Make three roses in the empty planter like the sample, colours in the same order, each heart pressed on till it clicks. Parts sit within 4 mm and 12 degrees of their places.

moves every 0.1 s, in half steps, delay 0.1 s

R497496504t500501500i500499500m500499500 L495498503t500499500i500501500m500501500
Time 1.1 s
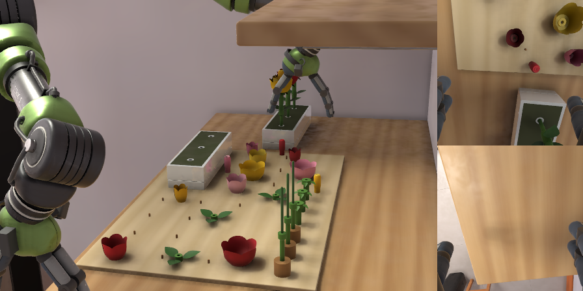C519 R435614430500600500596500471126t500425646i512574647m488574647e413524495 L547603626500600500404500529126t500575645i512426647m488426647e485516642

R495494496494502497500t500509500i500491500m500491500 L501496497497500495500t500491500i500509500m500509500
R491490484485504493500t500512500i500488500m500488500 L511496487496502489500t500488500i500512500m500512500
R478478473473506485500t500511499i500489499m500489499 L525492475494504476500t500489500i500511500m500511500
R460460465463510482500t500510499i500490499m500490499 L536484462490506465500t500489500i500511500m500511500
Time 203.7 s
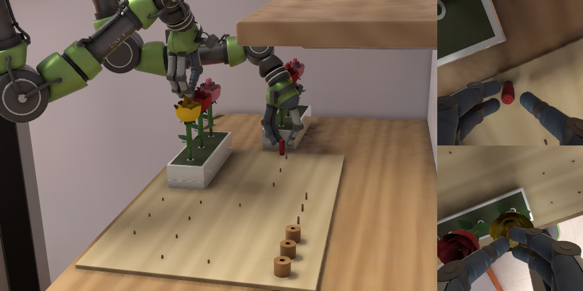C519 R480579585500600500449501414000t500491645i512507646m488509646e402565539 L535622624500600500573500431021t500520645i512481647m488481647e436564640

R496520497i500501502m500498501
R496524496498500501500t500501499i500501502m500497501
Rt500503498m500496501
Rt500504497
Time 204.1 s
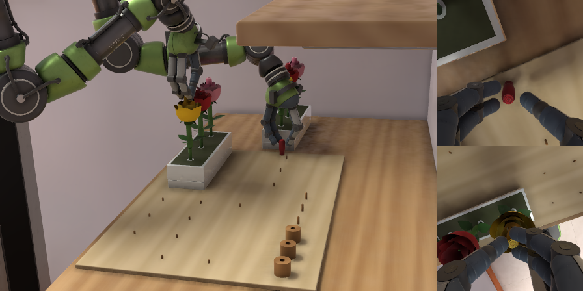C519 R480579585501600500449501414002t500489646i512507647m488508647e401565539 L535622625500600500573500431021t500520645i512481647m488481647e436564640

R496512497 L500500500
R499504498
R501500497
R503498496
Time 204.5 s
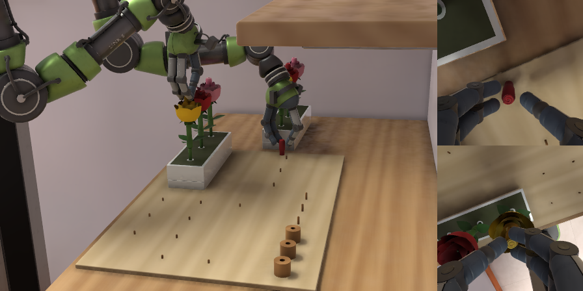C519 R480579585500600500449500414002t500488645i512507647m488507648e402565539 L535622625500600500572500431021t500520645i512481647m488481647e436564640

R500498496t500504500i500501499m500502498
Rt500506501i500502498m500503497
Rt500507501i500502497m500504497
Rt500507500i500500498m500501497
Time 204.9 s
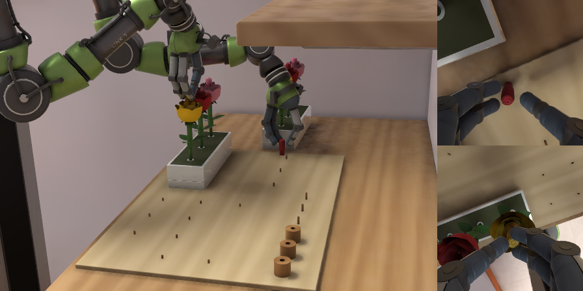C519 R481579584500600500449500414002t500491646i512509647m488510646e402565539 L535622625500600500572500431021t500520645i512481647m488481647e436564640

Rt500504499i500496498m500496498
Rt500500498i500491499m500491499
hold
Rt500491501i500505500m500505500
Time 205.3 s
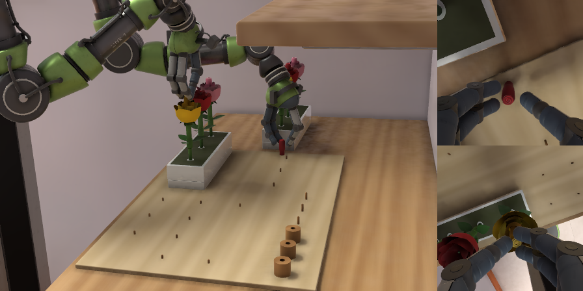C519 R480579584500600500449500414001t500493646i512511646m488512646e402565539 L535622625500600500573500431021t500520645i512481647m488481647e436564640

Rt500489501i500510499m500511498
Rt500488502i500512498m500512498
Rt500498501i500513498m500513498
Rt500505500i500506500m500505500
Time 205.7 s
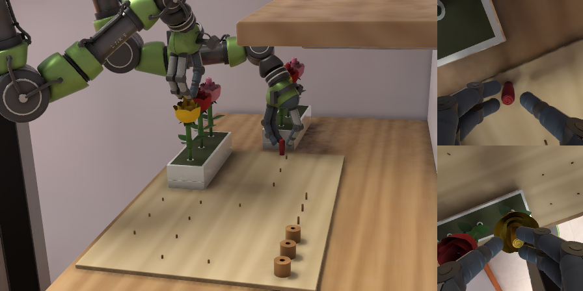C519 R480579584500600500449500414018t500482647i512517645m488518644e402565539 L535622625500600500573500431021t500520645i512481647m488481647e436564640

Rt500505499i500497502m500497502
Rt500502498i500493502m500492503
Ri500493501m500492502
Rt500499499
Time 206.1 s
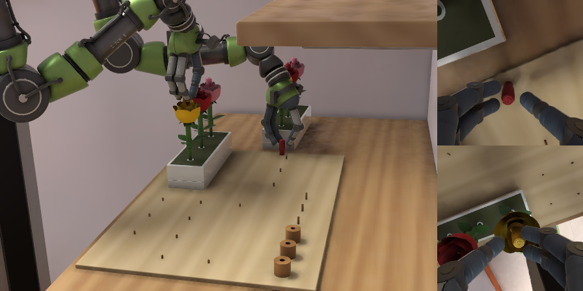C519 R480579584500600500449500414017t500485647i512519646m488520646e402565539 L535622625500600500573500431021t500520645i512481647m488481647e436564640

hold
Ri500499500
hold
hold
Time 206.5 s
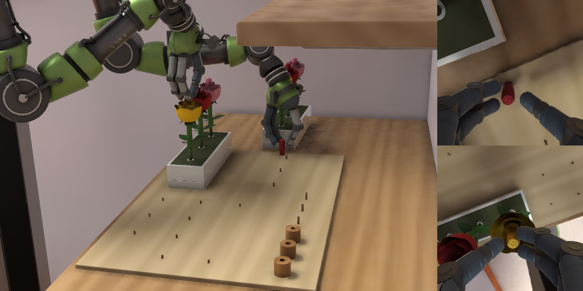C519 R480579584500600500449500414014t500485646i512515646m488515646e402565539 L535622625500600500573500431021t500520645i512481647m488481647e436564640

hold
R495504498
R491510500
R491510500502500499500
hold
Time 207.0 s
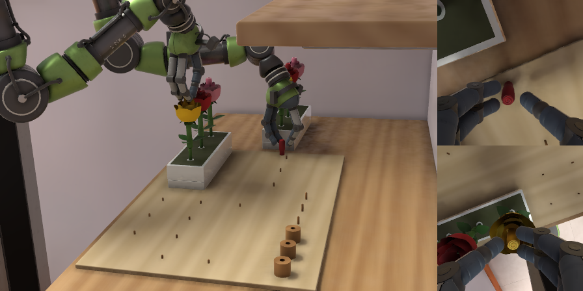C519 R480580584500600500449500414013t500484646i512515646m488515646e401565539 L535622625500600500573500431021t500520645i512481647m488481647e436564640

hold
hold
Rt500505499i500496500m500496500
Rt500506499
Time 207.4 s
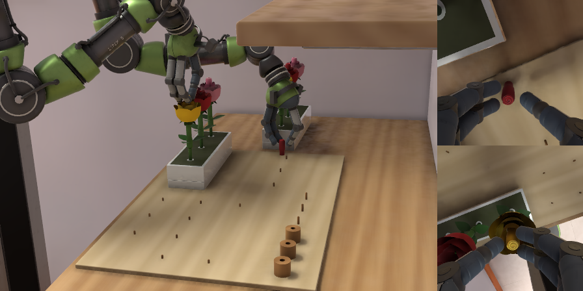C519 R480581584500600500449501414013t500485646i512515646m488515646e400565538 L535622625500600500573500431021t500520645i512481647m488481647e436564640

Rt500505500i500496500m500496500
Rt500499500i500501500m500495500
Rt500502499i500498499m500498499
Rt500505498i500496499m500498499
Rt500504498i500497499m500500499
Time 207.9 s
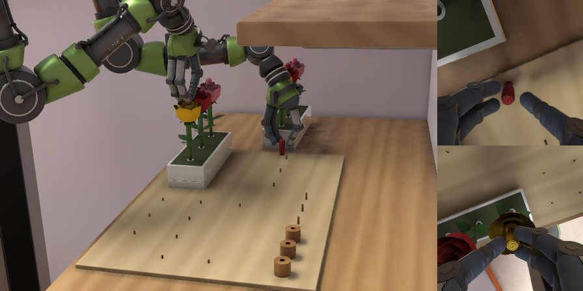C519 R480580584500600500449501414008t500487646i512513647m488511647e400565538 L535622625500600500572500431021t500520645i512481647m488481647e436564640

R499496498m500498499
R501494497t500503499
R501490497
R501490497
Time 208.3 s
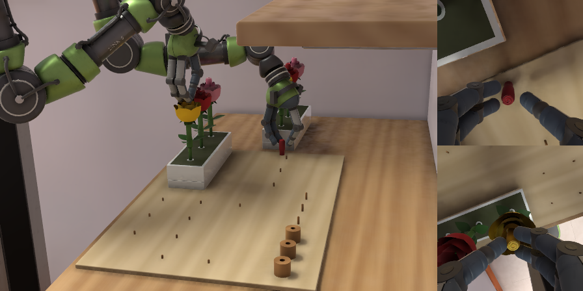C519 R480580584500600500449501414007t500488645i512513646m488512646e401565538 L535622625500600500573500431021t500520645i512481647m488481647e436564640

R499492498
hold
hold
R497498499
